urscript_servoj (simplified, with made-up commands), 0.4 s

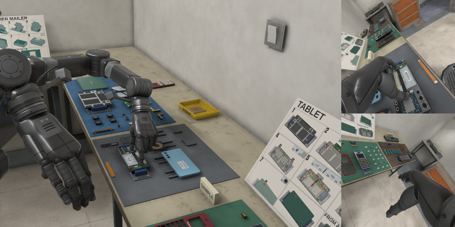R joints 112 66 -71 119 -105 110 -106, 431 -324 253, 0 0 -100, 88 -48 -1, 96, tips 15 -12 123, 21 106 124, 4 106 125, -13 107 122, -28 104 102. L joints 88 55 -87 105 103 -53 -13, 463 144 40, -14 -10 -99, -50 87 -2, 59, tips 15 4 124, 15 -96 125, 7 -44 75, -10 -40 66, -21 -39 60. Torso joints 231. Base. Camera 675 -837 647, -9 90 -42, 99 11 2
right: servoj([1.9478, 1.1432, -1.2309, 2.0833, -1.8358, 1.9154, -1.8555])
right: rq_move(0)
right: set_thumb([0.015, -0.012, 0.123])
right: set_index([0.021, 0.106, 0.124])
right: set_middle([0.004, 0.106, 0.125])
right: set_ring([-0.013, 0.107, 0.122])
right: set_little([-0.028, 0.104, 0.102])
left: servoj([1.5388, 0.9622, -1.5107, 1.8381, 1.7917, -0.9258, -0.2252])
left: rq_move(98)
left: set_thumb([0.015, 0.004, 0.124])
left: set_index([0.015, -0.096, 0.125])
left: set_middle([0.007, -0.044, 0.075])
left: set_ring([-0.010, -0.040, 0.066])
left: set_little([-0.021, -0.039, 0.060])
set_torso([0.231])
set_base([0.000, 0.000, 0.0000])

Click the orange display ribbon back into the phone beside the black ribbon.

right: servoj([1.9449, 1.1440, -1.2327, 2.0842, -1.8377, 1.9128, -1.8548])
left: servoj([1.5723, 0.9643, -1.5162, 1.8395, 1.8138, -0.9416, -0.2197])
left: rq_move(104)
left: set_thumb([0.015, 0.003, 0.124])
left: set_ring([-0.010, -0.041, 0.066])
set_torso([0.232])
set_base([0.000, 0.000, -0.0001])
